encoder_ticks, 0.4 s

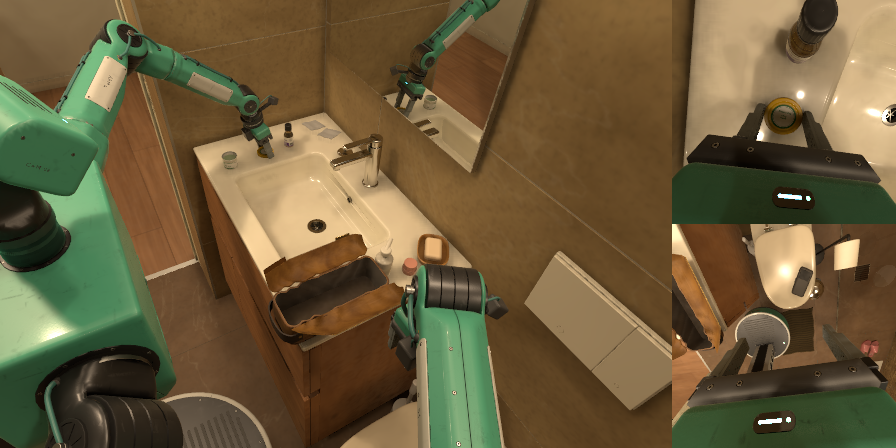R joints 124 63 -112 121 -73 90 -126, 471 -309 272, 0 0 -100, 0 -100 0, 110. L joints -64 118 21 76 117 -37 3, 602 640 14, 25 3 -97, 10 -100 0, 56. Torso joints 692. Camera 195 -494 910, 36 59 -72, 87 -49 4
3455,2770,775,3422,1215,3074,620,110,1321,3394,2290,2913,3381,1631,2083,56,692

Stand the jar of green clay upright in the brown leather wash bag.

3456,2771,775,3423,1215,3074,620,110,1417,3373,2259,2952,3348,1579,2105,46,692
